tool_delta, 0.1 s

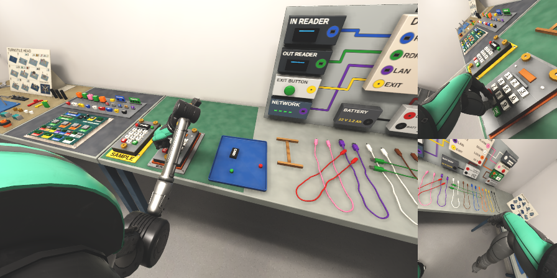R 478 143 -78, -1 100 0, 79 1 61, 96, tips 15 -12 123, 21 106 124, 4 106 125, -13 107 122, -28 104 102. L -161 449 488, 1 100 2, 92 0 -38, 0, tips 15 -39 124, 19 -53 126, 6 -44 71, -9 -40 63, -21 -39 57. Base. Camera 506, -2 64 77, 100 3 0

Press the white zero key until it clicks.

R500500500 L500500490500500500538t500530500i496468500m500500503r500500502l500500502 B500500500
